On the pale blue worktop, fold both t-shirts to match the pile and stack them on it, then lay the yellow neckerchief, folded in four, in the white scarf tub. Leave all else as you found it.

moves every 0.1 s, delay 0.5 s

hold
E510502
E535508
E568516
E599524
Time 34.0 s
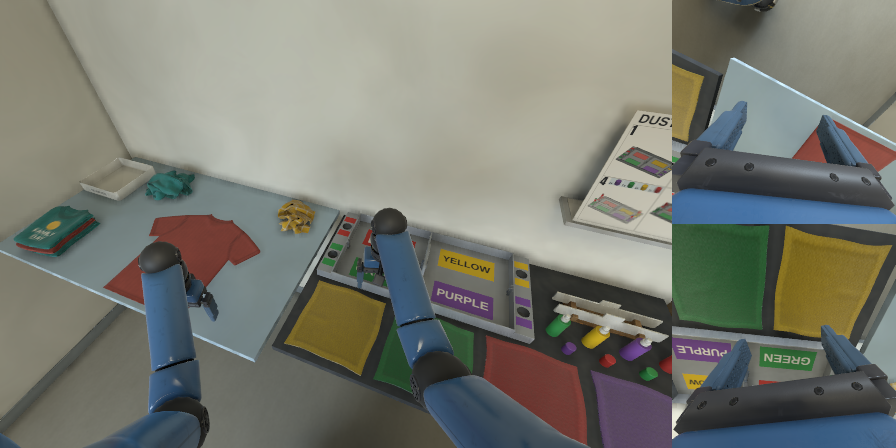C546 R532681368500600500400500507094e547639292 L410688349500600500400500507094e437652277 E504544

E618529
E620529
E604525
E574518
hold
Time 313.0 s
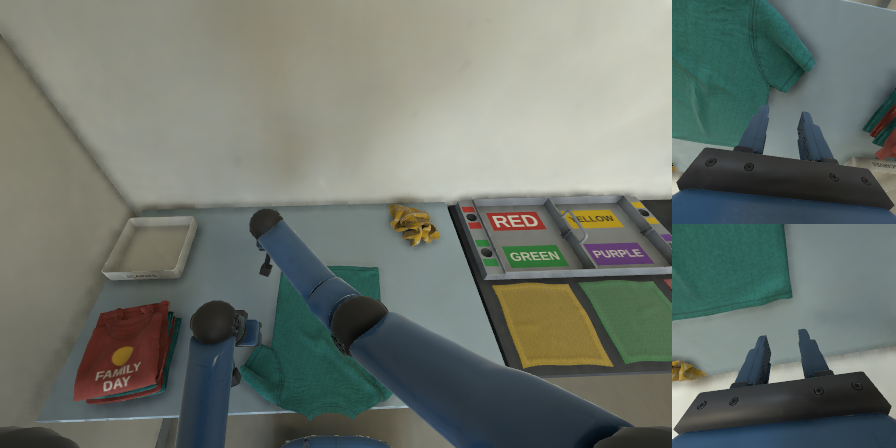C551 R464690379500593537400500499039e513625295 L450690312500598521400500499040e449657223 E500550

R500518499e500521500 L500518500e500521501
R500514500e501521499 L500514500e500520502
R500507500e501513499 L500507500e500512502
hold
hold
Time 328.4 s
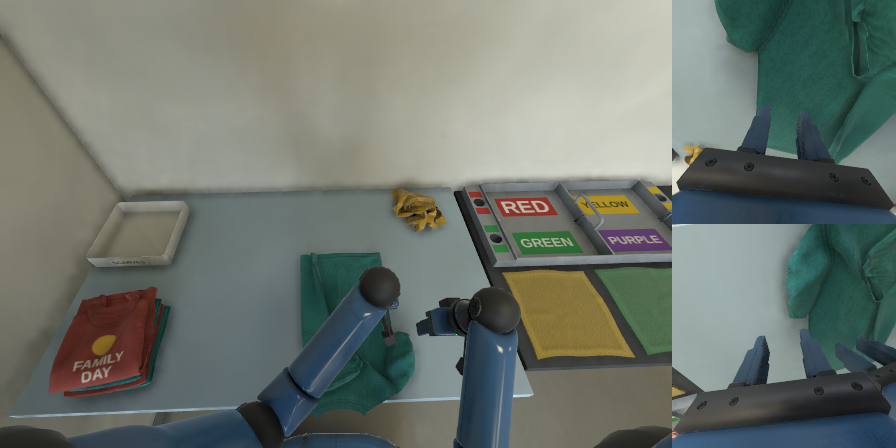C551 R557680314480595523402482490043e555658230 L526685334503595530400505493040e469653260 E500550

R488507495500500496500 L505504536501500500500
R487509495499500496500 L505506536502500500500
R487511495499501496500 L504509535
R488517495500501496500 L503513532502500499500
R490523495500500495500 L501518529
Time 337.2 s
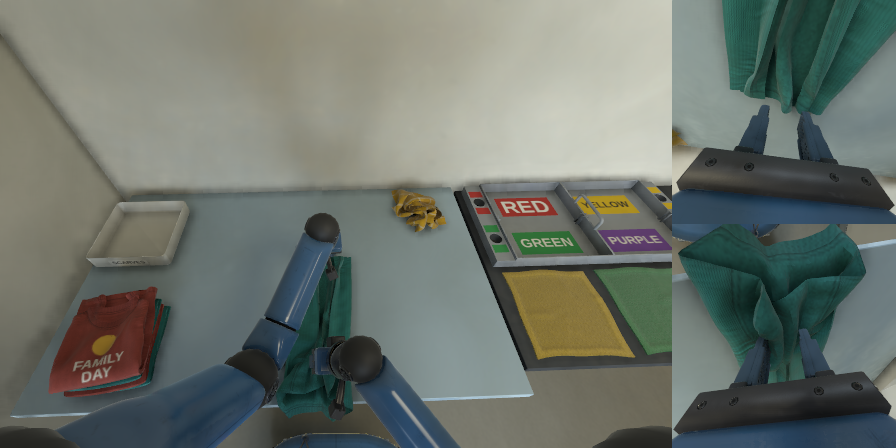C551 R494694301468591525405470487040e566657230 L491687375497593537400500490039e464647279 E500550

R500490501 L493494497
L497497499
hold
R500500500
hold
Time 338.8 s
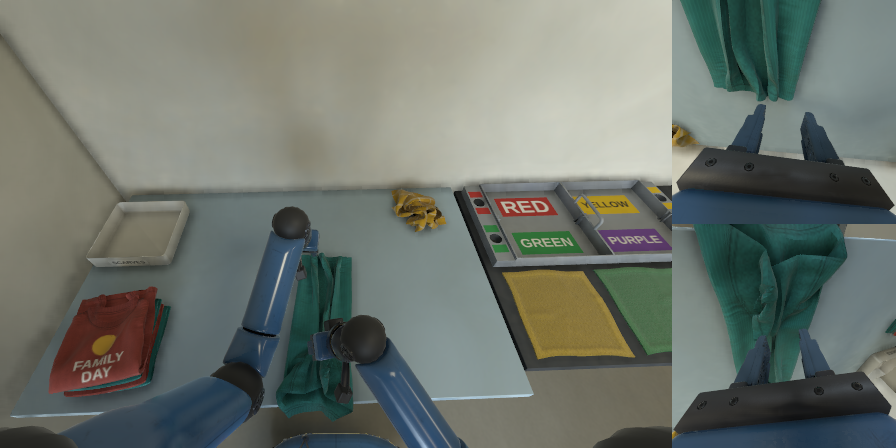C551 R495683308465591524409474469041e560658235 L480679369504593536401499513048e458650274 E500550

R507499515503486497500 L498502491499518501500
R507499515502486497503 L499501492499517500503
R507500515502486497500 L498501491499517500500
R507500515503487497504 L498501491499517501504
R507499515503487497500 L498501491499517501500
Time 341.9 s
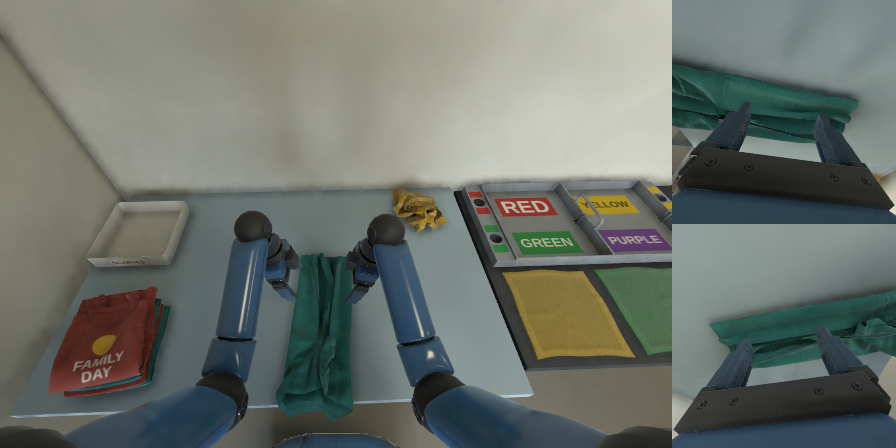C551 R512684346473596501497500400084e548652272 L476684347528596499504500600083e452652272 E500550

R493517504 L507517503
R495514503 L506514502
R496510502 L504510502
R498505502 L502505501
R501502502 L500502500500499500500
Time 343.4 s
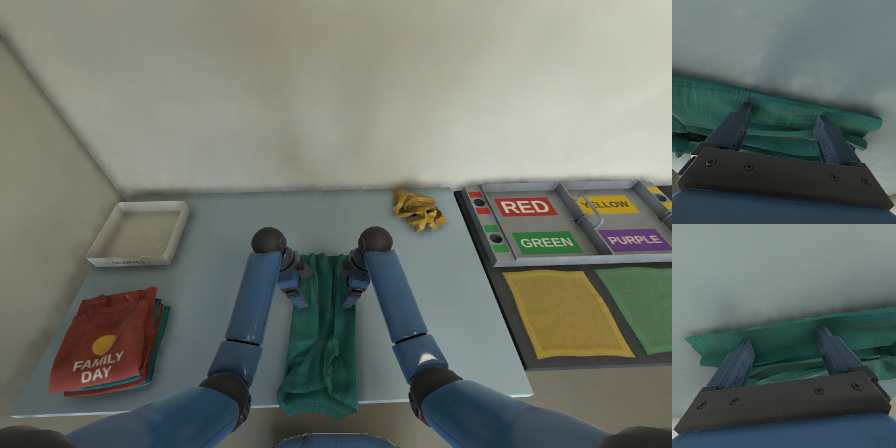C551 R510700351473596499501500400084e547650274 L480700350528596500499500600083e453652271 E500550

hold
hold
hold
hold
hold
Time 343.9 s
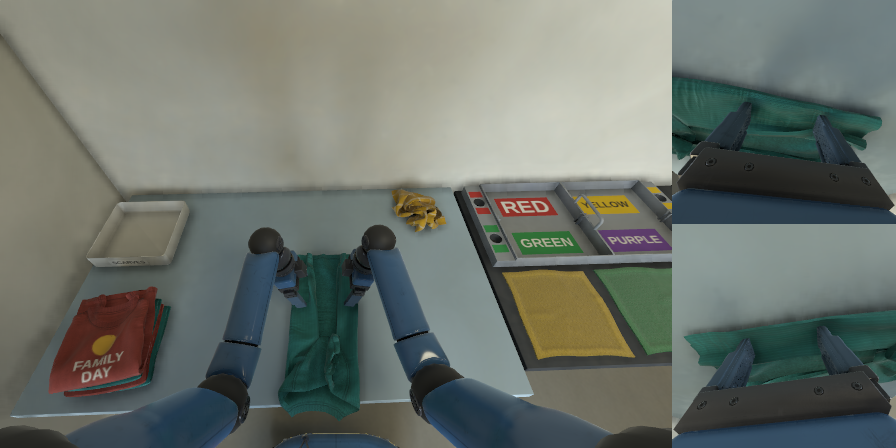C551 R511700351472596499503500400084e547650275 L479700350528596501497500600083e453652271 E500550

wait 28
R501491500 L499492500
R501482499500500501500 L499483499500500499490
R501477494500500503500 L502477494500500495500
R500477486500500504503 L506476486500500492480
R500481477500500504500 L509481477500500492500
R500487471500500504500 L512487470500501493472
R501492468500501503500 L514492467500501493500
R501495467499501503500 L514494467500501493488
R501496467499500503500 L514495467500501494500
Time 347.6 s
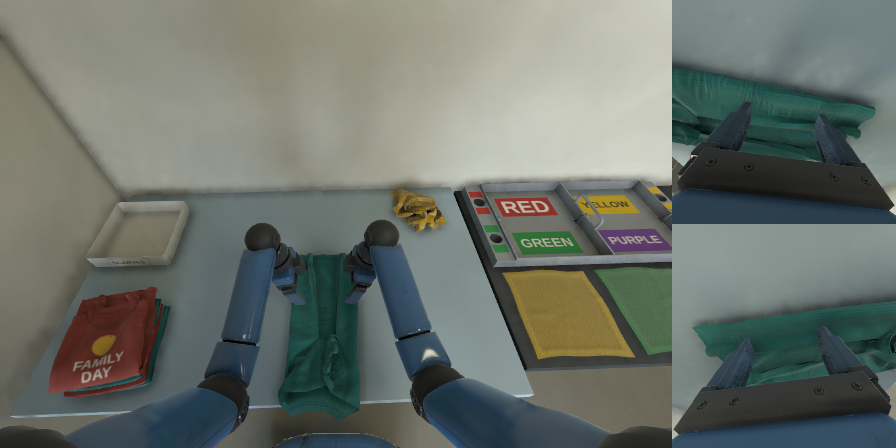C551 R512692349470595499503500400084e548651273 L480692348532595501497500600083e452653269 E500550

R500496467500500503500 L514496468500500494492
R500497467500500503503 L515497468499500494500
R501499468500500503500 L516497468499501494495
R500500468499500503500 L518499469500501494500
R499502469499500503500 L520500470500500493500
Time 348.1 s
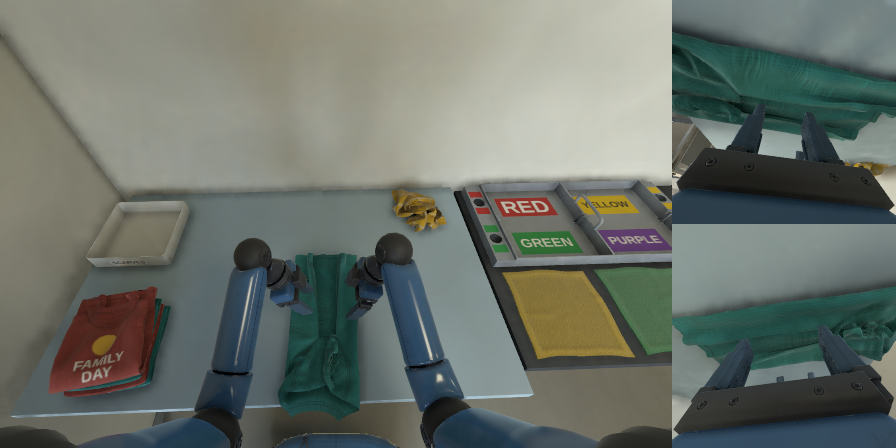C551 R512686333464593499502500400087e552656258 L486686332545590501498500600048e451657254 E500550

R499505470500500503500 L522501471500500493500
R498507471500500503500 L523503473500500494494
R497512474500500503500 L524507476500500494500
R497517478500500503500 L522512480500500493500
R498520487 L515518489
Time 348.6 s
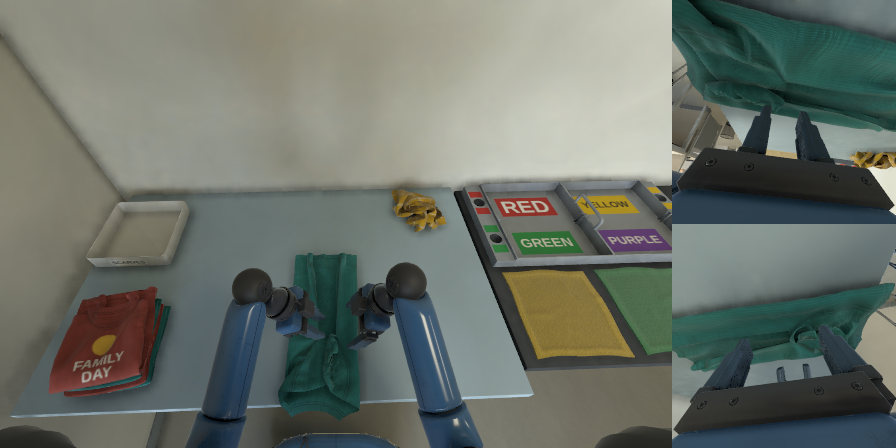C551 R512685317459591500501500400090e555658244 L494685316553585501499500600035e449658241 E500550

R499521495499500501500 L508522496
R500518500 L504520500
R500512501 L501514501
R501505500500500500497 L496507500
L491502499
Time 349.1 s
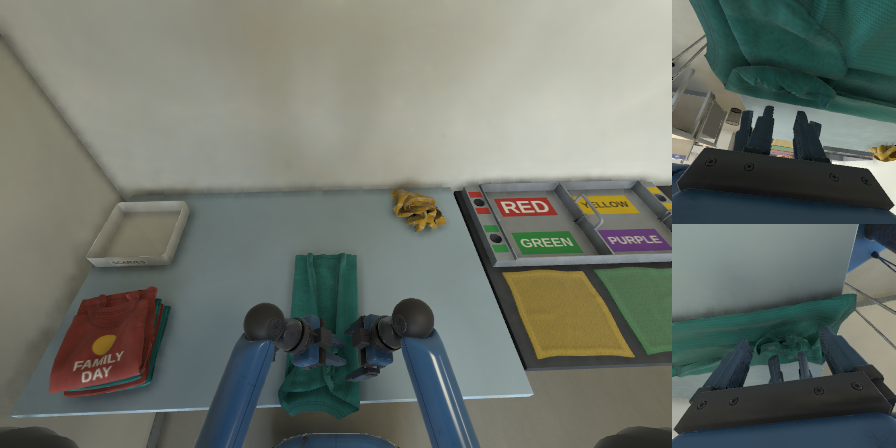C551 R511692301454589500501500400090e561657226 L508689302564577501499500600029e444657227 E500550

R502500500 L486500500500500501500
R503500500500500500496 L482500500500500502500
R503500500 L481501500500500502500
R502500500500500500503 L481501500500500502500
R502500500 L481500501500500503500
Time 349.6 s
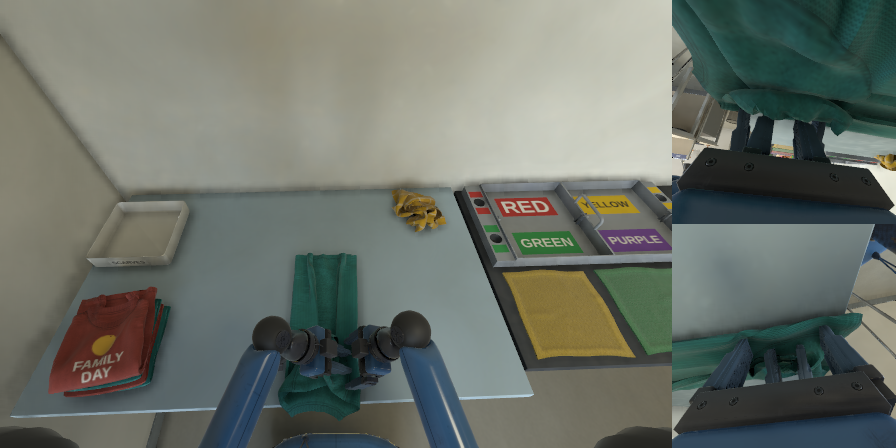C551 R511699301453588499501500400090e561657225 L509697301564577501499500600029e444657225 E500550

R502500500 L481500501500500503500
L481500501500500503500
R501500500 L481499501500500503500
L482497501500500503500
L484494501500500503500
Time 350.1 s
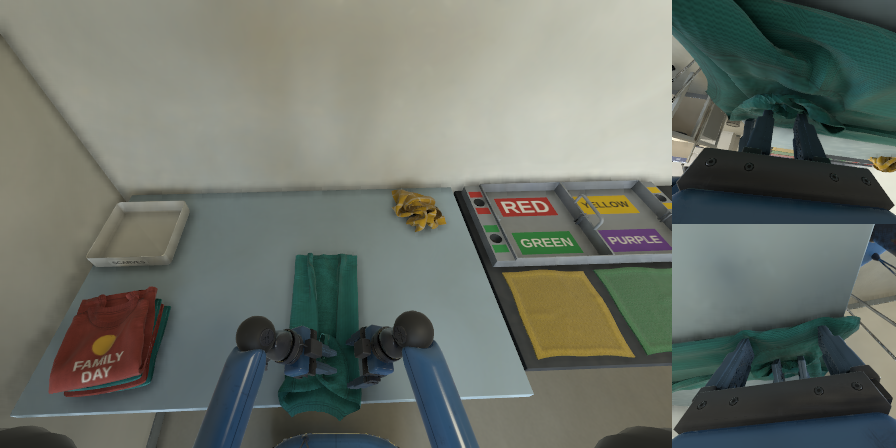C551 R512699301453588499501500400086e561657225 L499697301562578501499500600029e445656223 E500550

L488490501500500503500
L493489501500500503500
L496491500
L497493500
hold
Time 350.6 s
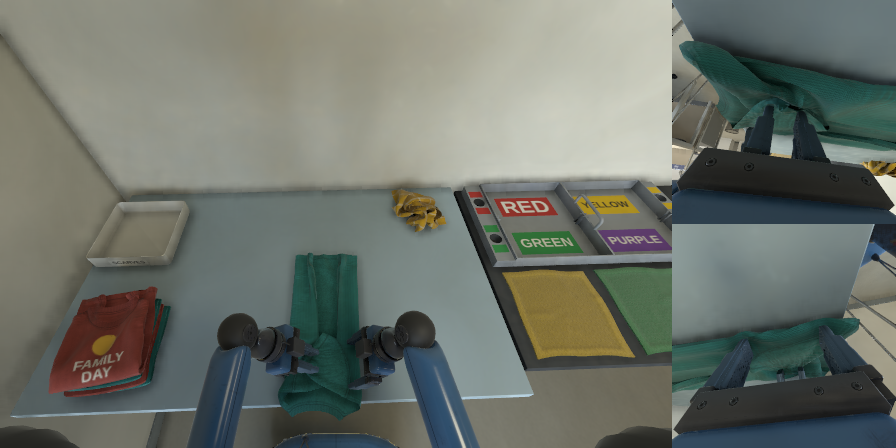C551 R513699301453588499501500400089e561657225 L488696301557582501499500600029e447656222 E500550

hold
hold
R502490501500500499497 L498493500500500502500
R503480502500500498490 L495487501500500504503
R503475505501500496490 L493485505501500507500
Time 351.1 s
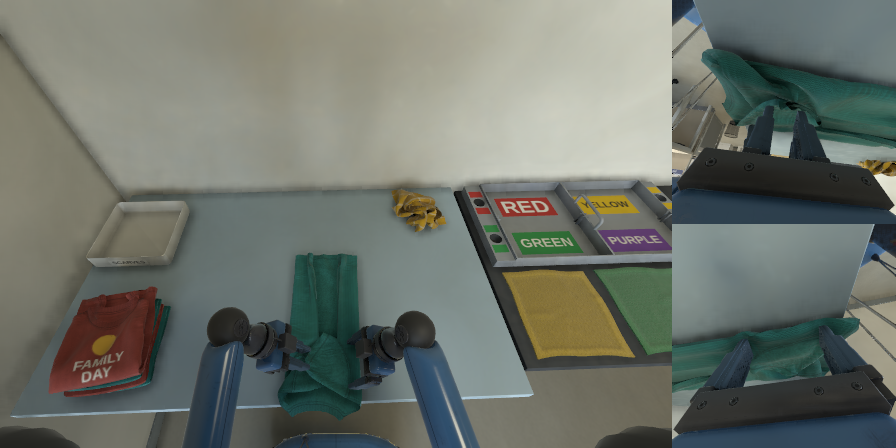C551 R513699301453588499501500400089e561657225 L485692302555584501498500600029e448656223 E500550

R502474510502501494483 L492486510502500510506
R501481523504502492500 L493491522503500512500
R499490535505502491485 L494497534505499512500
R498495541505502491500 L495500540505499510500
R497497541505501492487 L496500541505500509503
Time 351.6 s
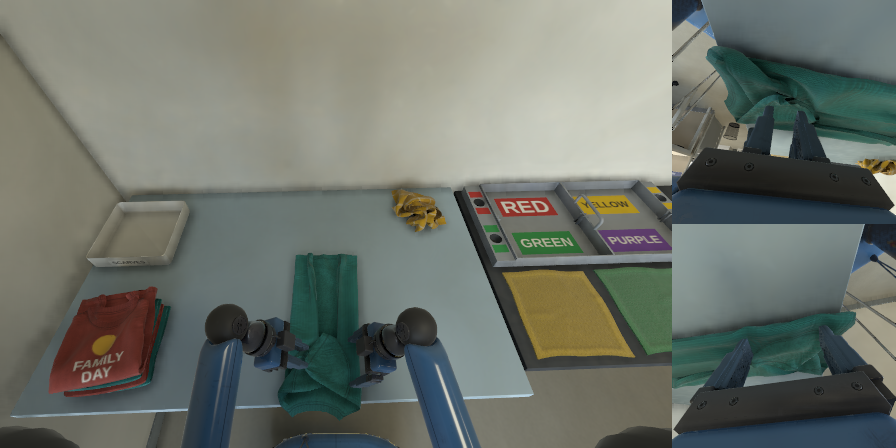C551 R513693302455589499501500400089e560657227 L483688302551586501498500600029e448657225 E500550

R497497541505501492500 L496500541505500509500
R498498541505502493493 L496500541505499508500
R499498541505502493500 L496500541505499508500
R499499541504501492497 L496500540504499509500
R499500541500501493500 L497501540500500508500
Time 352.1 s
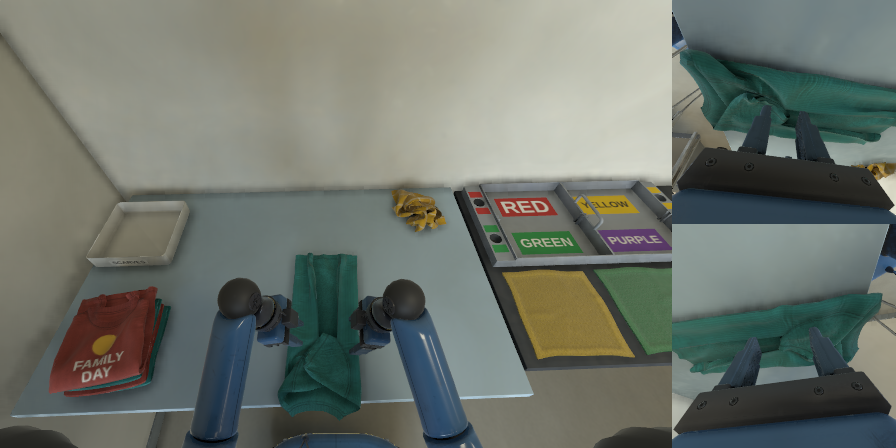C551 R513686315468594507499507400064e556658240 L480685316534594508498493600035e448658237 E500550

R499502539496501494497 L498502539496500506503
R499503539495500495500 L499503539495500505500
R500504539495500495497 L500505539495500505500
R500506538495500495500 L502506538495500505500
R499507537496500495500 L503506537496500506500
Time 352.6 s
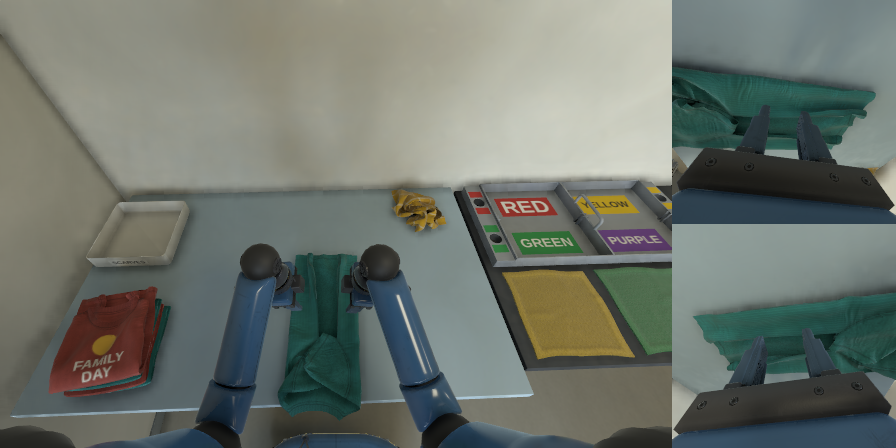C551 R512685339482597516498516401048e549656259 L478685339518597516499484599038e452656256 E500550

R499506533496500495500 L503506533496500505500
R500506528496500496497 L503506528497500504500
R500505521497500497500 L502504521498500503500
R500503514499500498500 L502502514498500502500
R500501507500500499500 L501501507
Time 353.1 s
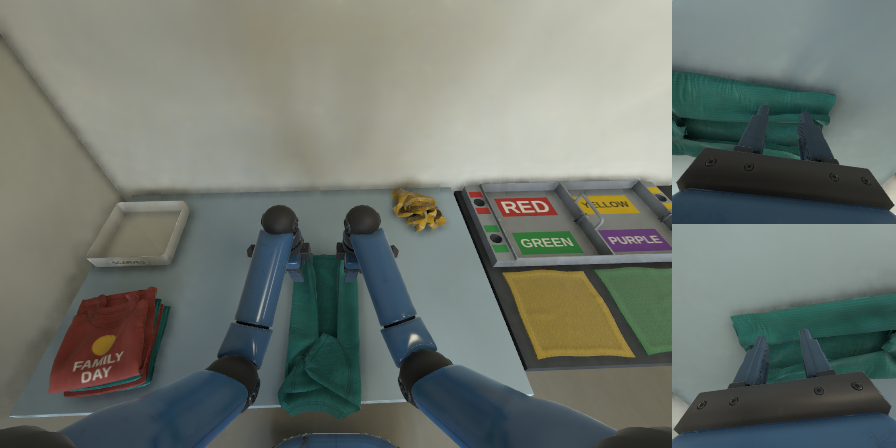C551 R512687360493600507499506400042e542646282 L477688360508600506501494600041e457648280 E500550

hold
hold
hold
hold
hold
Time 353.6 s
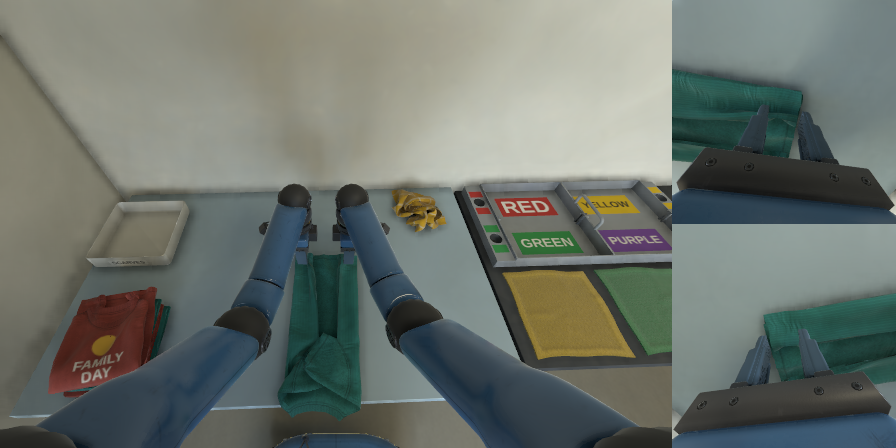C551 R512691375500600500499500400039e537633299 L479691375500600499501501600041e462636297 E500550

R500504500 L500504499
R500509499 L500509498
R501513498 L499514498
R502516498 L499516497
R502516498 L499515497
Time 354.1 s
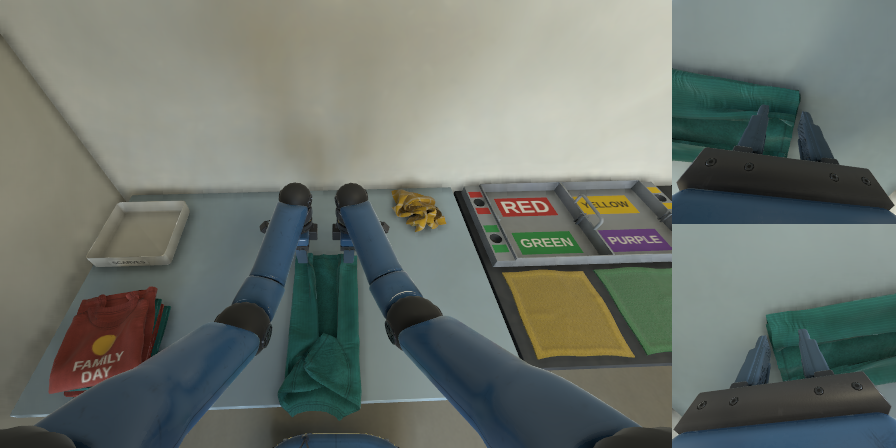C551 R512691375500600500499500400039e537633299 L479691375500600500501500600041e462636297 E500550

R501514498 L499514498
R500510499 L499510499500500500497
R500506500 L499506498500500500496
R500503500 L499504498500500500509
hold
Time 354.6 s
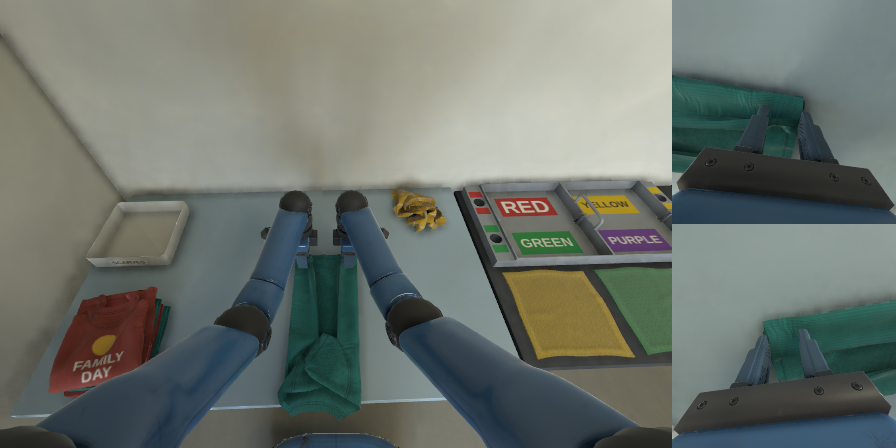C551 R512698374500600500499500400039e537634298 L478698374500600499501501600041e461637296 E500550

hold
L500504500
hold
hold
R500502498500500500490 L500504498500500501490
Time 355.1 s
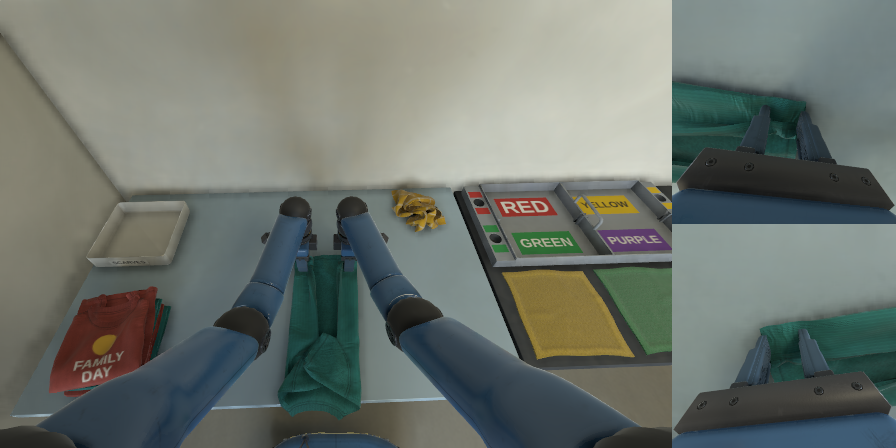C551 R512701375500600500499500400039e537633299 L478701374501600500501500600039e461637296 E500550

R500502496500500500490 L500504496500500501490
R500502495499500500490 L499504495499500500490
R500502495 L499504494
R500502495 L499504494
R500502496500500500490 L500504495499500500490
R500502496500500500490 L500504495499500501490
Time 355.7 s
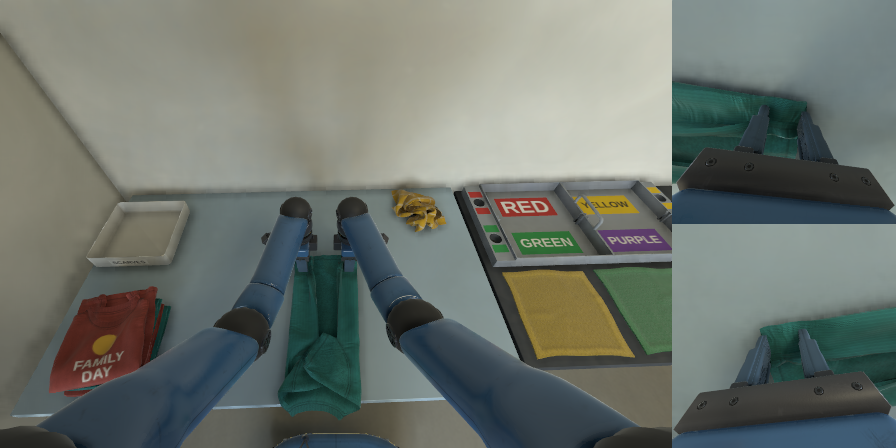C551 R512701374500600501499501400039e537634298 L478701374500600501501499600040e461638296 E500550

R500503496499500499490 L500504495499500501490
R500503497499500499490 L500504495
R501502497500500500494 L499504496500500500490
R501503498500500500495 L499504497499500500490
L499504498499500500494
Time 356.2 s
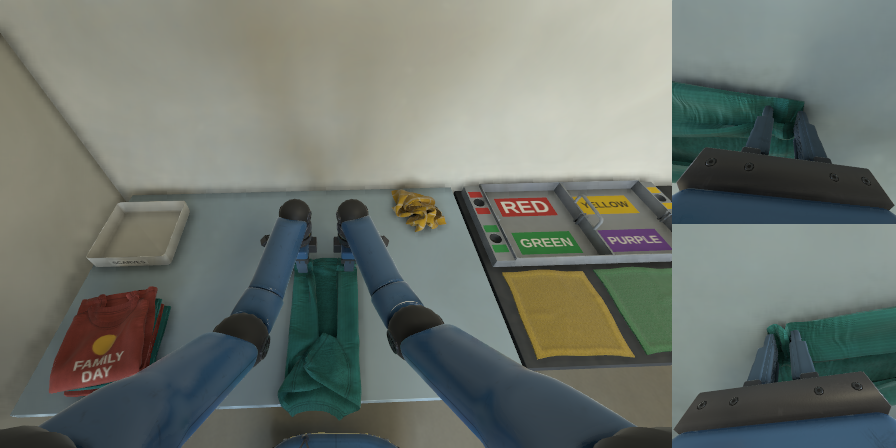C551 R512701372500600501499501400020e538636296 L478701372501600500501500600030e461639294 E500550

L499504499499500500494
hold
R500502499499500500490
hold
hold
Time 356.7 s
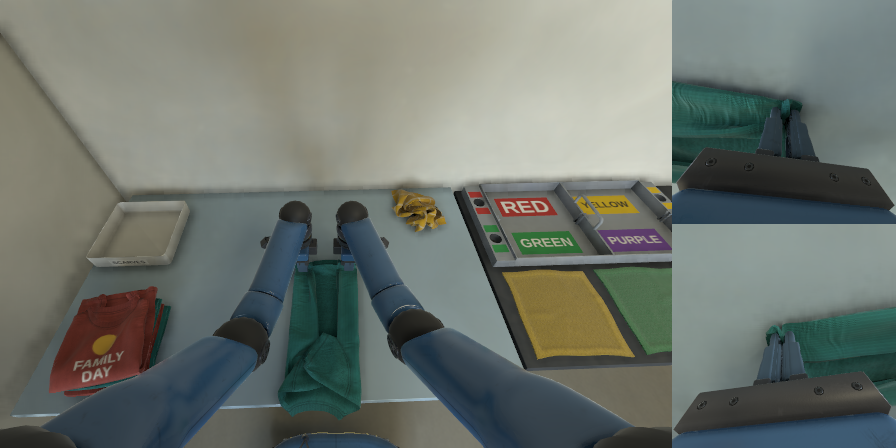C551 R512701371500600501499501400006e538637295 L478701370500600500501500600007e460640292 E500550

hold
hold
hold
hold
R501495497502500500500 L500496497502500501500
R501486493505500500500 L500487494505500501500
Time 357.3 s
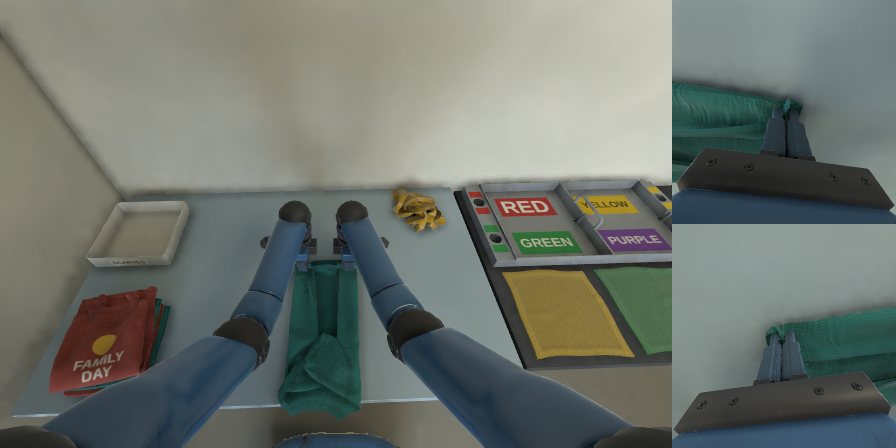C551 R512701371500600500499500400005e538637295 L478701370501600500501500600007e460640293 E500550

R500477487508500499500 L500478490508500500500
R500472482510500499500 L499472484510500500500
R500471478511500500500 L499471479511500500500
R500473477511500500500 L500473477511500500500
R500477476511500500500 L500476475511500500500
R500479474510500500500 L500479474511500500500
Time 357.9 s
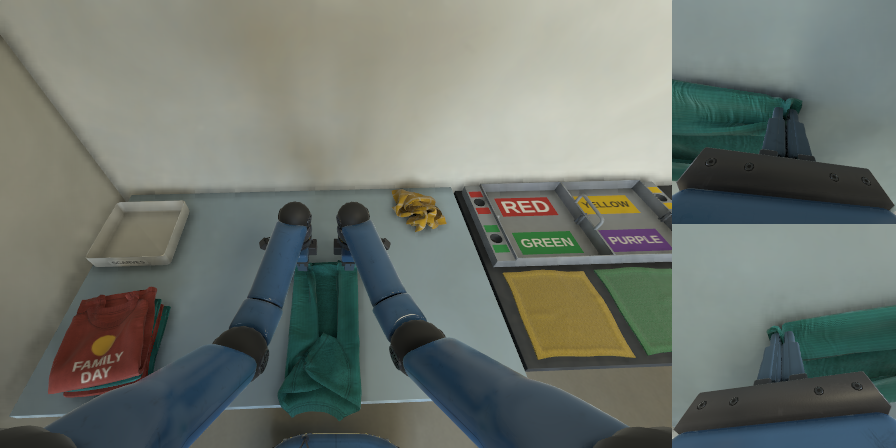C551 R513697368500600506499506400005e539640290 L478697368500600505501495600007e460642288 E500550

R499481471509500500500 L500482471509500500500
R499484469507500499500 L499484469507500500500
R500486468506500499500 L499486468506500500500
R500488467506500500500 L500488468506500500500
R500492467505500500500 L500491467505500500500
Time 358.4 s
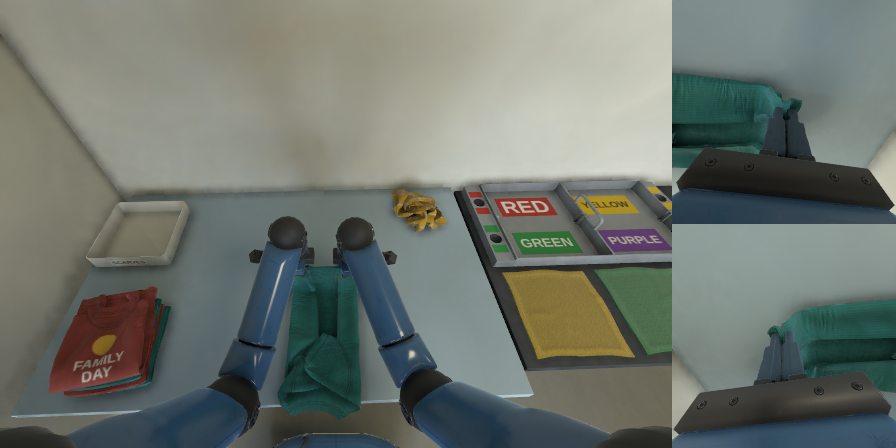C551 R512681355500596528499528404005e543652269 L478681355500596528501472596007e457653266 E500550

R500495466504500500500 L500495466504500500500
R499499465 L500499465
R499503464499500500500 L499503464499500500500
R500507465 L499507465
R500510465498500500500 L500510465498500500500
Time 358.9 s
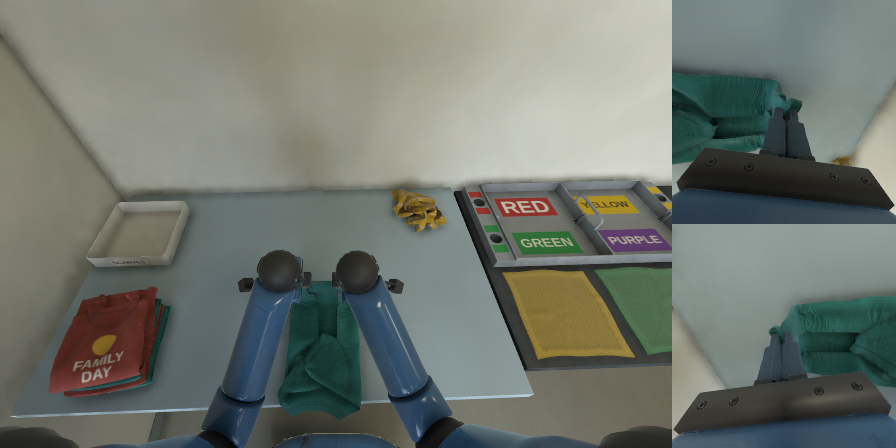C551 R512674339500592539499539408005e547656256 L478674339500592539501461592006e453657252 E500550

R500513465496500500500 L500513465495500500500
R500515466493500500500 L500515466493500500500
R499519468491500500500 L500519468492500500500
R499522470491500500500 L499522470491500500500
R500522474491500500500 L499522474490500500500
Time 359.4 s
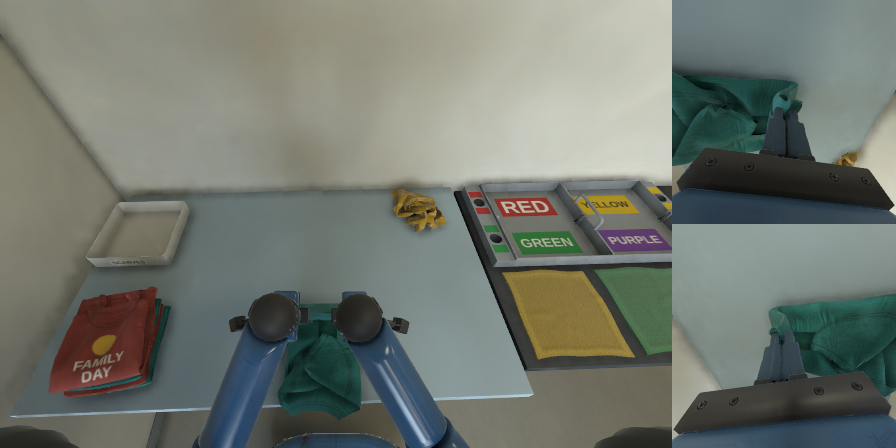C551 R512676317500592540499540408005e557658238 L478676317500592540501460592006e444657230 E500550

R500519478491500500500 L500519477491500500500
R500515483492500500500 L500515483493500500500
R500511488494500501500 L500510489494500500500
R500505494 L500505495
R500501499499500500500
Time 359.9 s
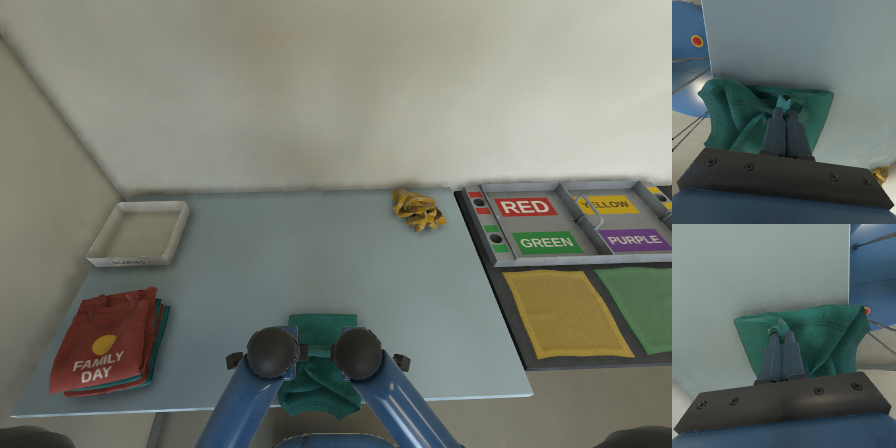C551 R512687300501597526499526403005e565657232 L477687300500597525501475597006e437655221 E500550

L500500499
hold
hold
hold
hold
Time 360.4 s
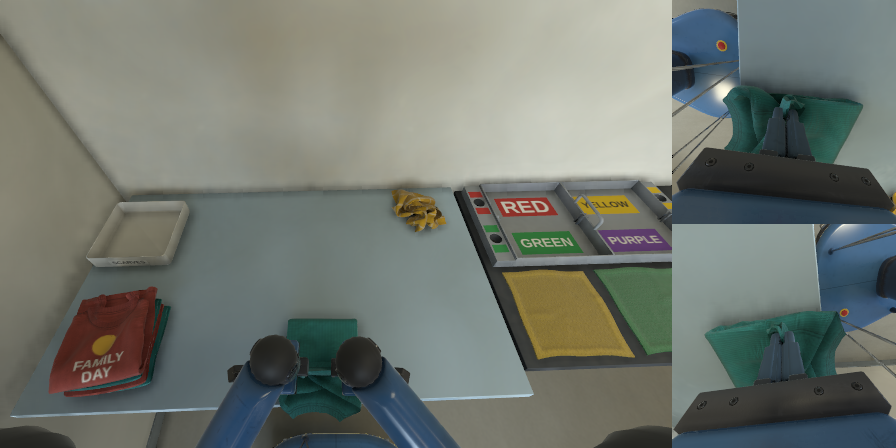C551 R512691294500598517499517402005e566657230 L477692295500598517501483598006e436655219 E500550

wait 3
R500503498499500500500 L500503499498500500500
R500506497497500500500 L500506498497500500500
R500507497496500500500 L500507497497500500500
R500506497497500500500 L500506497497500500500
R500506497497500500500 L500506497497500500500
R500506497497500500510 L500506497497500500508
R500503499498500500509
R500500501500500500523 L500500500500500500522
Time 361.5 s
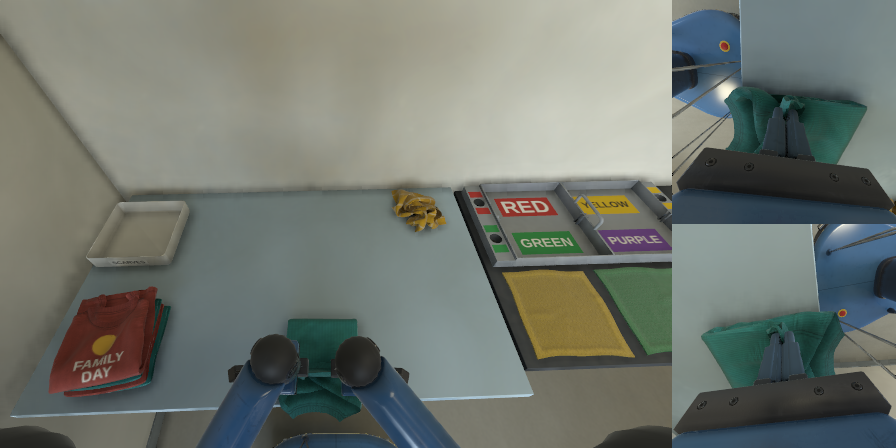C551 R512693294500599515499515401005e565657230 L477693294500599515501485599006e437655220 E500550

L500499501500500500500
R500499501
L500500501
R500499500 L500499501
R500495500 L500495500
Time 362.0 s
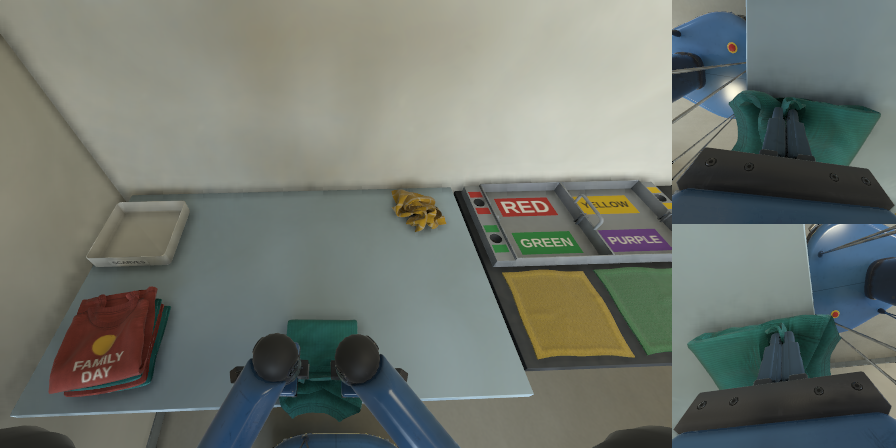C551 R512696293500599510499510401005e565657231 L477696293500599510501490599006e437655220 E500550

R500490500 L500491500
R500486501 L500486501
R500483502499500500492 L500483502500500500492
R501486507 L500486507499500500500
R500491512498500500487 L500491512498500500486
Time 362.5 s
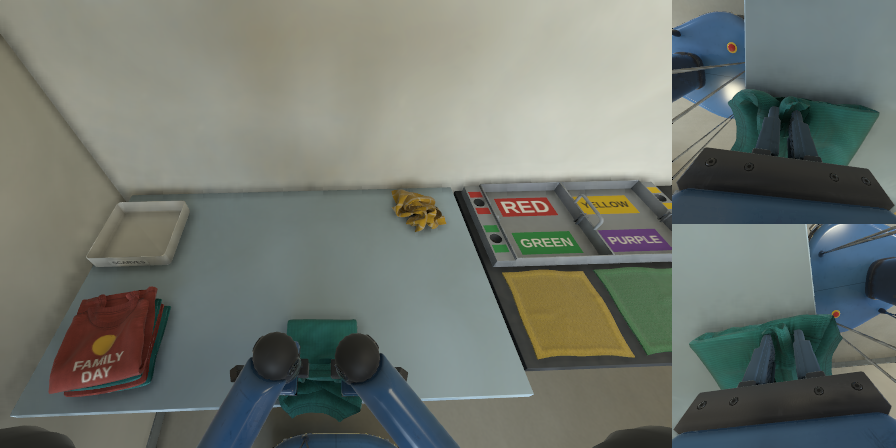C551 R512695293500599511499511401028e565657231 L477695293500599510501490599028e437655220 E500550

R500495514 L500495514498500500500
R500498513498500500484 L500498514498500500489
R500500510 L500499511
R500500507 L500500507
R500500504
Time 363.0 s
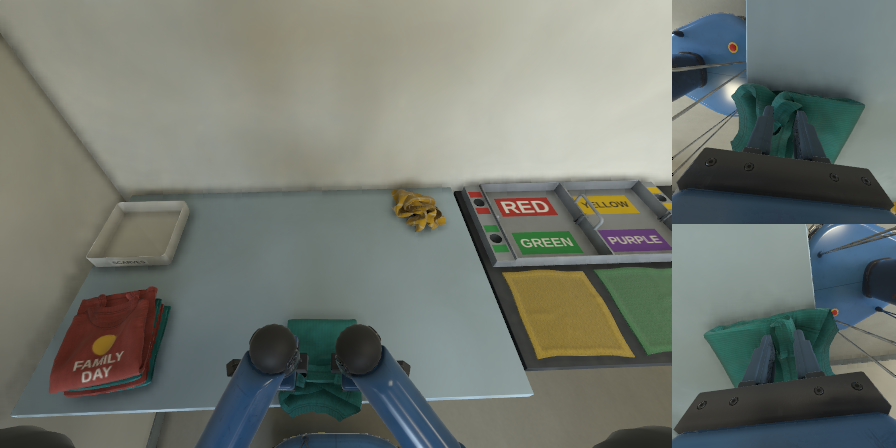C551 R512688295500599510499510401028e562658233 L477688295500599510501490599028e440656224 E500550

R500500501
hold
hold
hold
hold
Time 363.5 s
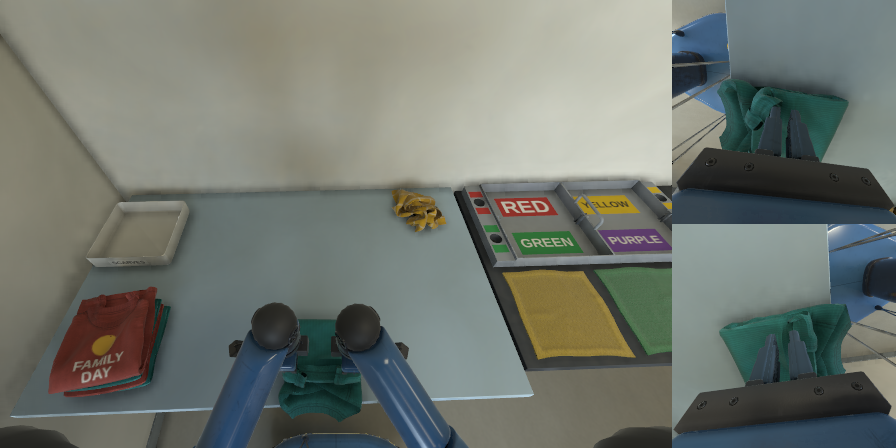C551 R512687300500600507499507400012e558658238 L477687301500600507501493600012e444657230 E500550

R500502502499500500500 L500502503499500500500
R500505505 L500505506498500500500
R500509508498500500500 L500509508498500500500
R500512508497500500500 L501513508498500500500
R500515505497500500500 L501515505497500500500
R500516502496500500500 L500515502496500500500
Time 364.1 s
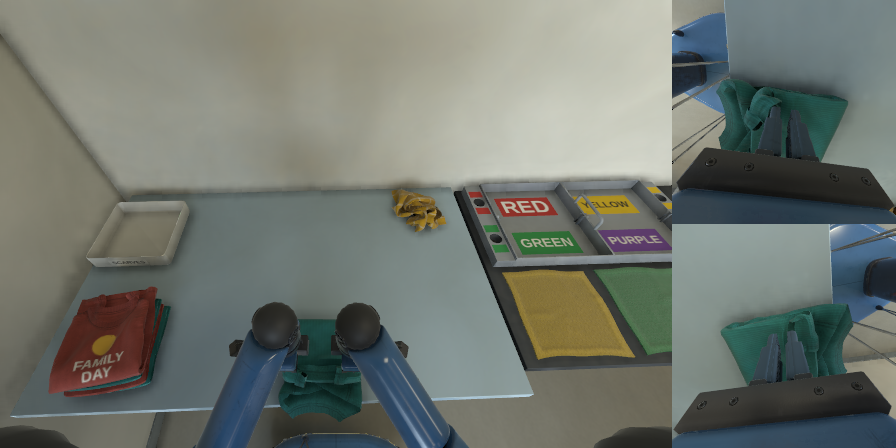C551 R512688301500600507499507400012e557658239 L477688302500600507501493600012e445657231 E500550

R500514500495500500500 L499514500495500500500
R500512499496500500500 L500512499496500500500
R500509500497500500500 L500509499497500500500
R500506499498500500517 L500507499498500500516
R500503497 L500504497
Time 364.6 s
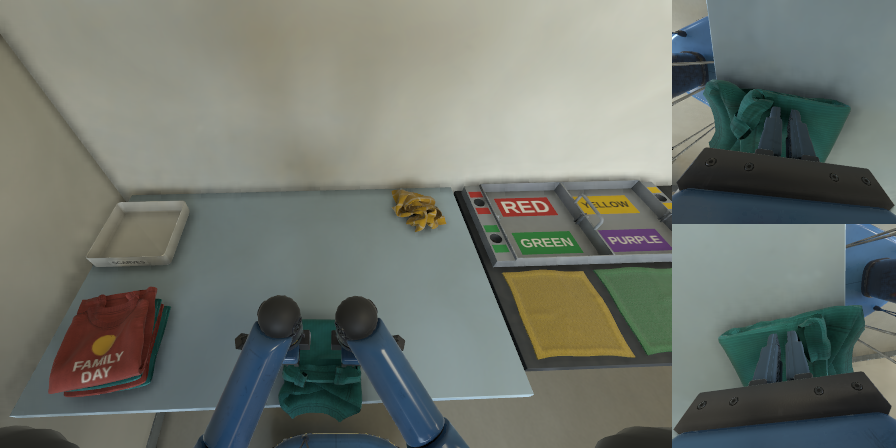C551 R512695304500600501499501400012e556658241 L477695305500600501501499600012e446658234 E500550

R500501494500500500528 L500501494500500500528
R500500493 L500500492
R500500493500500500524 L500501492500500501532
R500500493 L499501493
R500500494500500500512 L499500493499500500515
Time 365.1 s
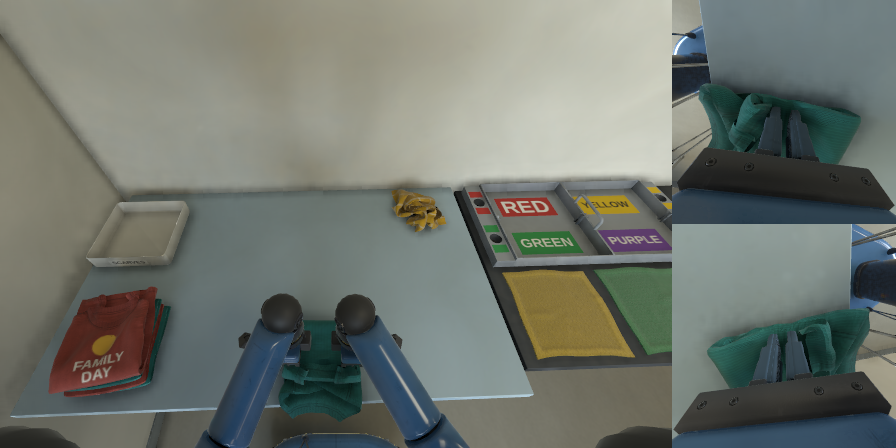C551 R512699304500600496499496400014e555658241 L477699304500600496501504600012e447658235 E500550

R500500494 L500501493
R500500494500500500512 L500501493500500500512
R500500493 L500500493
R500500493500500500512 L500500493500500500513
R500500493 L500501493
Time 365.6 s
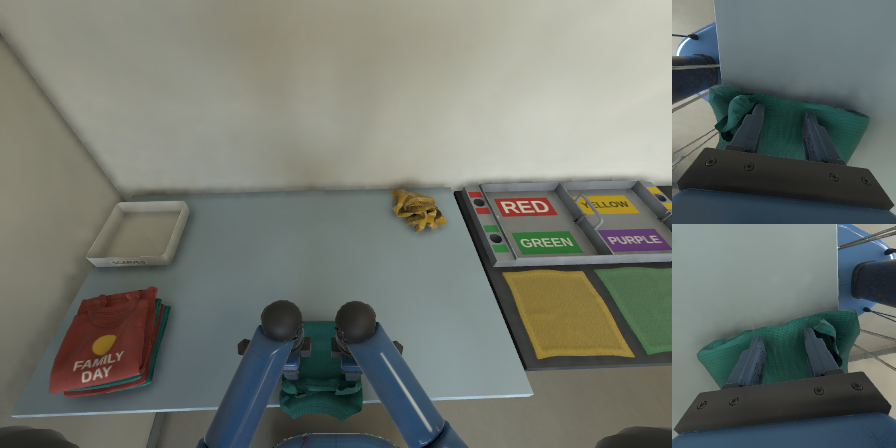C551 R512699300500600496499496400064e557658239 L477699300500600495501505600063e445658232 E500550

R500499494500500500507 L500501493500500500507
R500500494 L499500493
R500500494 L499500494
R500500496499500500500 L500500496
hold
